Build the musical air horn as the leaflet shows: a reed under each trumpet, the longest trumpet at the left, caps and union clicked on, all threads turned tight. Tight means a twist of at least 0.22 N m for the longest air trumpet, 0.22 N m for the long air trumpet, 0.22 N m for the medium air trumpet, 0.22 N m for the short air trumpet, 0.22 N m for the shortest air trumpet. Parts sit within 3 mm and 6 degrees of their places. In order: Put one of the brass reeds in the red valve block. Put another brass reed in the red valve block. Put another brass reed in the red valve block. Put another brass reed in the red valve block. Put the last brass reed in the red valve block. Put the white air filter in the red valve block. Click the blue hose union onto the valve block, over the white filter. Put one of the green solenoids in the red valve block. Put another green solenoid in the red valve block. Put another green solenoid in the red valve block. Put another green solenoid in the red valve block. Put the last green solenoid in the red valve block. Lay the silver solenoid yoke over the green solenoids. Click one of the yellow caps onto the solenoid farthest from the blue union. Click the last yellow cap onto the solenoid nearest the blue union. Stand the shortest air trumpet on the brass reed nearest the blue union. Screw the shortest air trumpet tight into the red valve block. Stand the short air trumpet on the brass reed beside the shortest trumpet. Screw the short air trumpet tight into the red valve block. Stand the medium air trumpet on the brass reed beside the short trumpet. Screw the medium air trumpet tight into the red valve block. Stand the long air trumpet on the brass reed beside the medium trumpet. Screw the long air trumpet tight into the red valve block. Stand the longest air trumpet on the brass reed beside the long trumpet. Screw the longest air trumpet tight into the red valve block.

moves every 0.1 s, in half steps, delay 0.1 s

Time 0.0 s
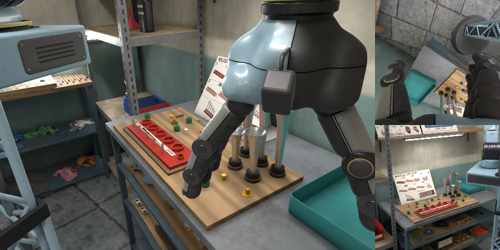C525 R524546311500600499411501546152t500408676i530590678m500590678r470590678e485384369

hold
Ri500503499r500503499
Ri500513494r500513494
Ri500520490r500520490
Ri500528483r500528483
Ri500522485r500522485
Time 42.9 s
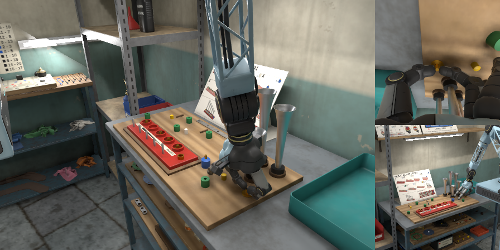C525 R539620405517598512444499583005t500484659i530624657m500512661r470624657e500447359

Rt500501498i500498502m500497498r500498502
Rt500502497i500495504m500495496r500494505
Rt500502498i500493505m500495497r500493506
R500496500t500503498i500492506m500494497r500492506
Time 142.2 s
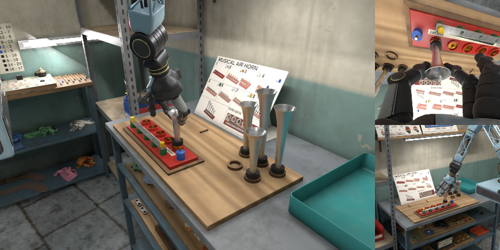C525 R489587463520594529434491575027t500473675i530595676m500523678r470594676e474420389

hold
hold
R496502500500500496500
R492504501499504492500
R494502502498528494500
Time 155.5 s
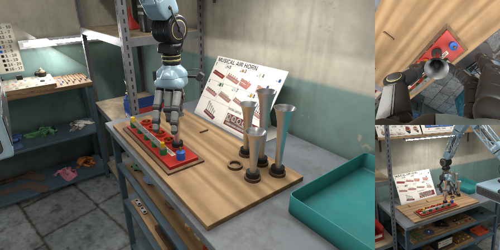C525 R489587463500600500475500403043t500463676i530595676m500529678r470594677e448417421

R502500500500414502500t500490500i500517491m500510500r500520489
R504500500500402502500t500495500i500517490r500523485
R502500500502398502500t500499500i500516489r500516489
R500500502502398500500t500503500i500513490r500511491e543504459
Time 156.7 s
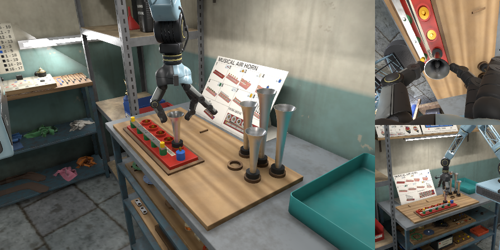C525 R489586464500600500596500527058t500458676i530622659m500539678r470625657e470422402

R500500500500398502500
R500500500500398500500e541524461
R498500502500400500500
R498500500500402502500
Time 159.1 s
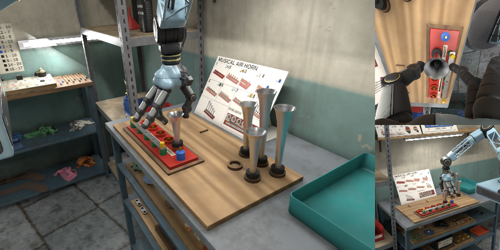C525 R488587463500600500416500446058t500458676i530622659m500539678r470625657e501451370

Rt500505500m500495500
R500500500500504500500m500495500
Rt500505500i500503497m500495500
R500498500500502500500t500505500m500495500
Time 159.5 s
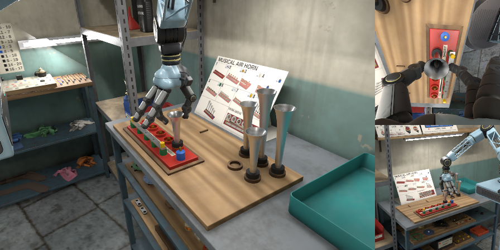C525 R488587463500600500415500448050t500462676i530621660m500535678r470625657e501450370

R500498500500502500500t500501500m500495500
R500500500500502500500m500495500
R498500500500506500500t500499500m500495500
R498500500500524500500m500495500e500500500
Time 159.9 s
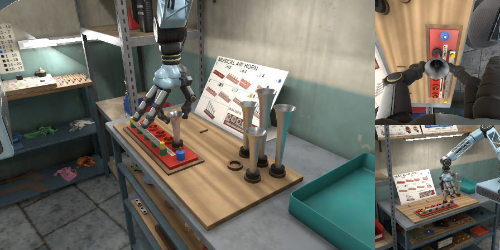C525 R488587463500600500414500449044t500463676i530621660m500530678r470625657e500450370

R498500500500544500500m500499500
R500500500500564500500t500506499i500503497m500494498r500498502
R500498502500578500500t500511498i500499501m500488496r500493506
R500498502500586500500t500514497i500495504m500483494r500493506e481472519
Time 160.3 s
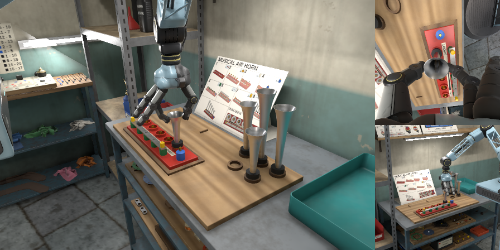C525 R488587464500600500403500477042t500462676i530621661m500527678r470624657e499448372

R500498500500586500500i500493506r500492506
R498498500500586500500t500513497i500492506m500482494r500492506
R498498500500588498500t500512497i500493505r500492506e476470526
R500498500500590498500i500495503r500492505
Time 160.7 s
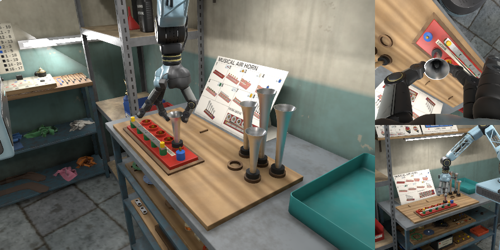C525 R489587464500600500412500547038t500465676i530611668m500526678r470614665e494441378

R500498500500590500500r500492505
R500498500500590500500i500501499r500492505e472470530
R498498502498590500500r500492505
R500498500498592500500r500492504e470472532
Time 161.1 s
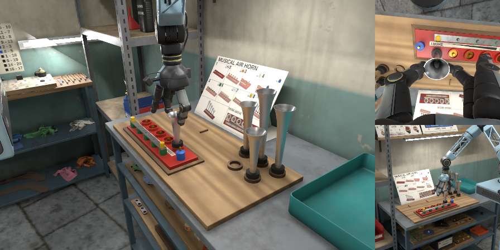C525 R489587464500600500453499588038t500465676i530603673m500526678r470606671e489436382

R500498500498594498500
R500498500500594498500e466472535
R500498500500594498500r500496501
R500498500498596500500
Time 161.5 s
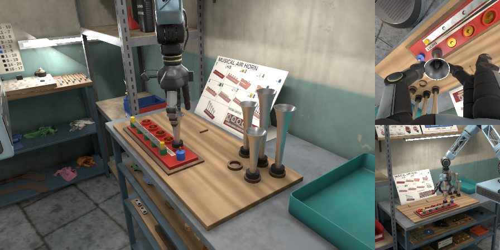C525 R489587464500600501529499596037t500466676i530603673m500526678r470597675e481428391

R500498500498598500500e465478537
R500496500498602500500
R500498500500604500500
R500498500500604500500e461480537
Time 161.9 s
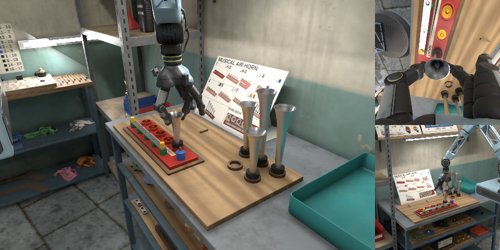C525 R489587464500600500581500559037t500466675i530603673m500526678r470594676e475425397

R500496498498602500500
R500498498498602500500
R498498498498604500500e460486535
R498498498500604500500
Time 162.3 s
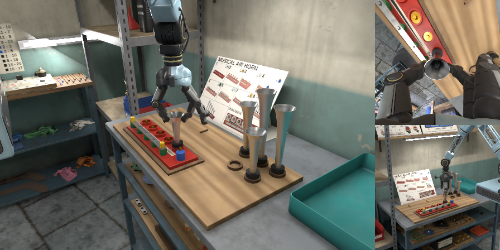C525 R489587464500600500597500477037t500466675i530603673m500526678r470594676e464420407

R500498498500604500500
R498498498498604500500e462490535
R498498498498602500500
R498498498500602500500
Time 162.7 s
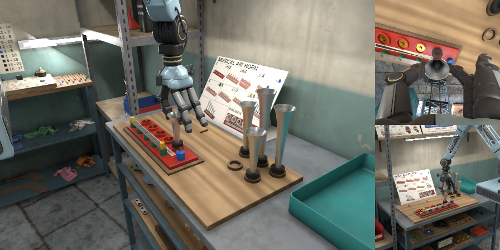C525 R489587463500600500561500420037t500466675i530603673m500526678r470594676e458419413

R498498498500604498500
R498498498500604500500e462496531
R496498498500598500500
R496498498500582500500e455500539
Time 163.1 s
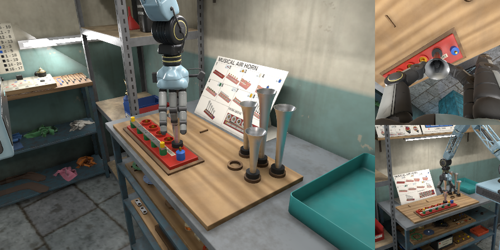C525 R489587463500600500478500402037t500466675i530603673m500526678r470594676e448418422

R496498498498560500500e451502544
R498498498500532500500
hold
hold
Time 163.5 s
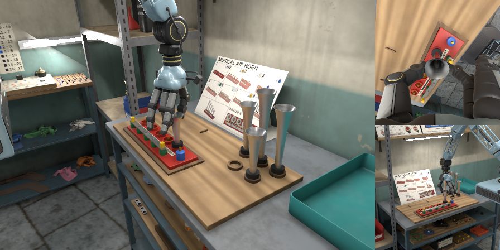C525 R489587463499600500444500417037t500466675i530603673m500526678r470594676e442418428

Rt500510498m500483495
R498498498500496498500t500505499i500502499m500492498e490498507
R498498498500494498500t500499500i500501500m500499500e487500509
R498498498500494500500m500501500e488500507
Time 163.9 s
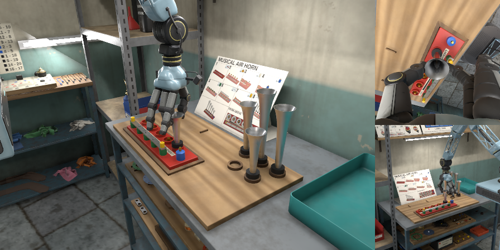C525 R489587463500600500444500417037t500466676i530603674m500526678r470594676e441418428

R500498498500494500500e492500505
Rt500500499i500499500m500501500
R498498500500492500500t500499500i500502499m500502500r500504498
R500498498500466500500t500495500i500505497m500507500r500509496
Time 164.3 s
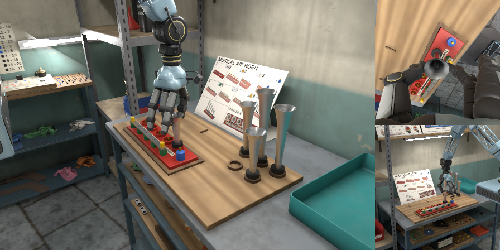C525 R489587463500600500447500415042t500463676i530602674m500528678r470594676e440419429

R502498498500438500500t500491500i500514491m500511500r500519490
R502500498502416500500i500513490r500517490
R502500500502404500500t500496500i500510493r500515490
R502500500500398500500t500500501r500512491
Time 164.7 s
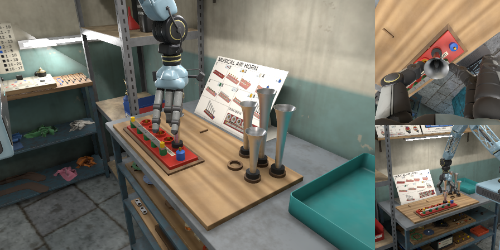C525 R489587463500600500494500400059t500456676i530613667m500538678r470612666e445418424

R502500500500398502500t500502501i500505496r500509493e543500463
R502500502500398502500t500503500i500506494r500506495
R502500500500398502500i500507493r500504497
R500498500502398502500
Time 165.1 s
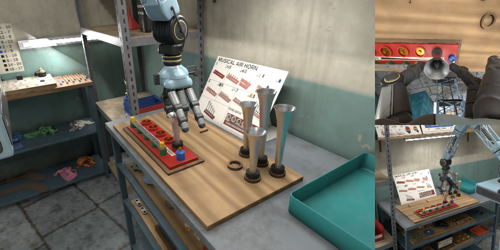C525 R489587463500600500565500424059t500457676i530619662m500539678r470623658e453418417

R500498502502400502500i500504497e543506459
R502500502502400500500
R502502502500398500500
R498500502500398502500e543512461
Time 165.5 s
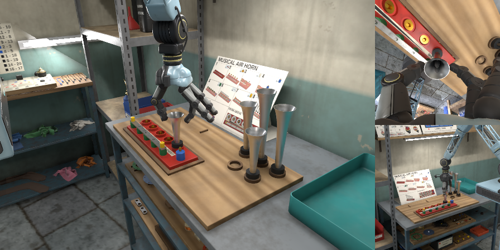C525 R489587464501600500599499490058t500458676i530625657m500539678r470625657e461419410

R500498502500400502500
R502498500502400502500
R498500500500398500500e543518459
R498502502500398500500
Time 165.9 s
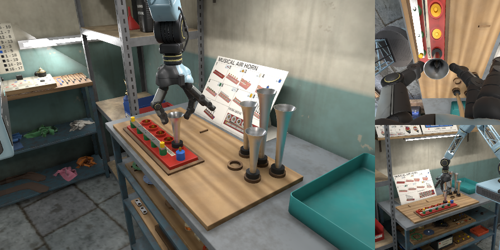C525 R489587464500600500579500561058t500458676i530624657m500539678r470625657e470422401

R500500500500400502500
R498500500500400502500
R498500500500400502500
R496500500500400500500
